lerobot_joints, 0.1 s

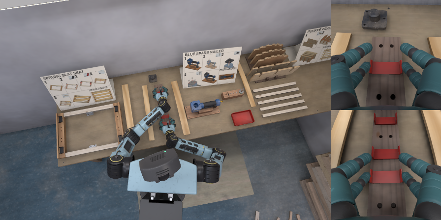R joints 21 28 -72 124 -17 -78 154, 415 -3 47, 76 20 -62, 25 -97 -1, 41, tips 19 -30 130, 19 28 130, -19 35 131, -19 -35 131. L joints 38 1 -49 69 -21 -69 156, 657 60 48, 79 21 -58, 25 -97 0, 42, tips 19 30 131, 19 -29 131, -19 -34 131, -19 35 131. Torso joints 705. Base. Camera 46 -6 1400, 32 1 -95, 5 -100 1
{"right_j1.pos": 21.0, "right_j2.pos": 27.6, "right_j3.pos": -71.7, "right_j4.pos": 123.8, "right_j5.pos": -17.1, "right_j6.pos": -77.9, "right_j7.pos": 154.2, "right_grip.pos": 37, "right_thumb_x.pos": 18.6, "right_thumb_y.pos": -29.6, "right_thumb_z.pos": 130.4, "right_index_x.pos": 18.6, "right_index_y.pos": 27.6, "right_index_z.pos": 130.1, "right_middle_x.pos": -18.6, "right_middle_y.pos": 34.5, "right_middle_z.pos": 130.9, "right_ring_x.pos": -18.6, "right_ring_y.pos": -34.6, "right_ring_z.pos": 131.1, "left_j1.pos": 38.0, "left_j2.pos": 0.7, "left_j3.pos": -48.6, "left_j4.pos": 68.8, "left_j5.pos": -20.6, "left_j6.pos": -68.6, "left_j7.pos": 156.5, "left_grip.pos": 38, "left_thumb_x.pos": 18.6, "left_thumb_y.pos": 29.8, "left_thumb_z.pos": 130.6, "left_index_x.pos": 18.6, "left_index_y.pos": -28.7, "left_index_z.pos": 130.6, "left_middle_x.pos": -18.6, "left_middle_y.pos": -34.1, "left_middle_z.pos": 131.1, "left_ring_x.pos": -18.6, "left_ring_y.pos": 35.0, "left_ring_z.pos": 131.2, "t1.pos": 705.4, "forward.pos": 0.0, "left.pos": 0.0, "turn_left.pos": 0.0}

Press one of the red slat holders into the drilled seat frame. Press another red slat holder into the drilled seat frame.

{"right_j1.pos": 21.0, "right_j2.pos": 27.6, "right_j3.pos": -71.7, "right_j4.pos": 123.8, "right_j5.pos": -17.1, "right_j6.pos": -77.9, "right_j7.pos": 154.2, "right_grip.pos": 0, "right_thumb_x.pos": 18.6, "right_thumb_y.pos": -6.6, "right_thumb_z.pos": 122.4, "right_index_x.pos": 18.6, "right_index_y.pos": -7.4, "right_index_z.pos": 115.1, "right_middle_x.pos": -18.6, "right_middle_y.pos": -7.5, "right_middle_z.pos": 113.9, "right_ring_x.pos": -18.6, "right_ring_y.pos": 7.4, "right_ring_z.pos": 114.1, "left_j1.pos": 38.1, "left_j2.pos": 0.7, "left_j3.pos": -48.6, "left_j4.pos": 68.8, "left_j5.pos": -20.6, "left_j6.pos": -68.6, "left_j7.pos": 156.5, "left_grip.pos": 0, "left_thumb_x.pos": 18.6, "left_thumb_y.pos": 5.8, "left_thumb_z.pos": 121.6, "left_index_x.pos": 18.6, "left_index_y.pos": 7.3, "left_index_z.pos": 114.6, "left_middle_x.pos": -18.6, "left_middle_y.pos": 7.9, "left_middle_z.pos": 114.1, "left_ring_x.pos": -18.6, "left_ring_y.pos": -7.0, "left_ring_z.pos": 114.2, "t1.pos": 705.4, "forward.pos": 0.0, "left.pos": 0.0, "turn_left.pos": 0.0}
